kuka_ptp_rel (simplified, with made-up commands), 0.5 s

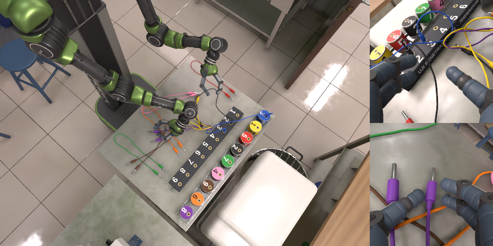R joints -28 28 55 -44 -106 -147, 472 -122 19, -63 -52 -57, -76 56 33, 20, tips 0 -17 144, 12 20 146, -12 20 147. L joints 18 6 105 54 -112 7, 576 194 143, 71 -53 -47, -71 -56 -43, 37, tips 0 27 145, 12 -26 146, -12 -26 146. Torso joints 623. Base. Camera 856 -362 1369, -21 26 -94, 76 65 1

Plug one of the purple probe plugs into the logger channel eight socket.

R: PTP_REL {A1 -0.83, A2 -1.09, A3 1.70, A4 -0.56, A5 1.06, A6 -2.31}
R: GRIP(40.1)
R: SET_thumb({thumb_x 0.0, thumb_y -4.9, thumb_z 0.9})
L: PTP_REL {A1 -0.06, A2 0.10, A3 -0.15, A4 -0.03, A5 0.04, A6 0.02}
L: GRIP(37.1)
